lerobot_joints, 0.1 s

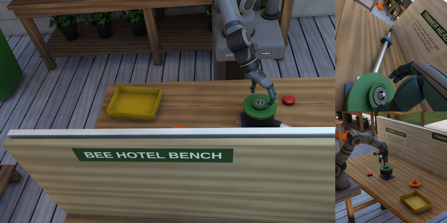R joints 49 30 52 109 10 28 -58, 509 51 137, 0 0 -100, 71 70 0, 63, tips 12 2 105, 18 77 105, 3 77 105. Torso joints 558. Base. Camera 1263 -109 918, -65 -16 -74, -9 99 -13
{"j1.pos": 49.3, "j2.pos": 29.6, "j3.pos": 52.4, "j4.pos": 108.8, "j5.pos": 10.3, "j6.pos": 27.6, "j7.pos": -58.4, "grip.pos": 78, "thumb_x.pos": 12.5, "thumb_y.pos": 1.7, "thumb_z.pos": 104.5, "index_x.pos": 17.6, "index_y.pos": 77.1, "index_z.pos": 105.4, "middle_x.pos": 2.9, "middle_y.pos": 77.3, "middle_z.pos": 105.4, "t1.pos": 557.7, "forward.pos": 0.0, "left.pos": 0.0, "turn_left.pos": 0.0}

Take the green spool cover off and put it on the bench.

{"j1.pos": 46.8, "j2.pos": 31.8, "j3.pos": 49.1, "j4.pos": 110.6, "j5.pos": 9.1, "j6.pos": 21.5, "j7.pos": -56.8, "grip.pos": 77, "thumb_x.pos": 12.5, "thumb_y.pos": 3.1, "thumb_z.pos": 104.5, "index_x.pos": 17.6, "index_y.pos": 76.2, "index_z.pos": 105.4, "middle_x.pos": 3.5, "middle_y.pos": 75.9, "middle_z.pos": 105.4, "t1.pos": 557.7, "forward.pos": 0.0, "left.pos": -0.1, "turn_left.pos": 0.0}
